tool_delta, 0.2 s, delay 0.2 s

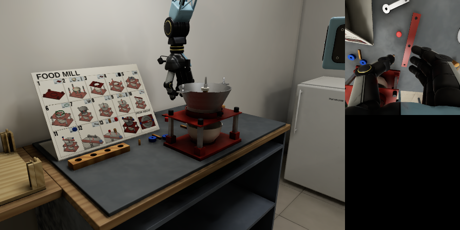R 22 243 1127, 2 100 3, 62 -3 78, 40, tips 0 -33 176, 30 30 178, 0 31 178, -30 30 178. Base. Camera 393, 0 29 96, 100 0 0

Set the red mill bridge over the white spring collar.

R501535543499500515500t500500499i500501500m500500501r500501500 B500500500
